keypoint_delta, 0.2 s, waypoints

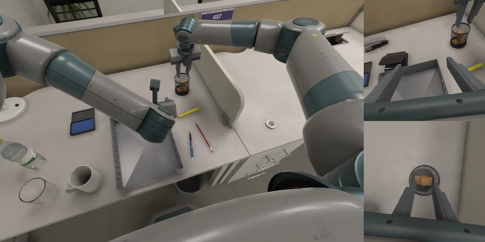R 4 544 663, -5 95 30, 96 -3 27, 35. L -111 473 409, -20 60 77, 98 5 22, 100. Camera 683, 0 82 57, 100 0 0

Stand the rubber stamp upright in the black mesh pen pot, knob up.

R504459477501500499501500499 L500500500
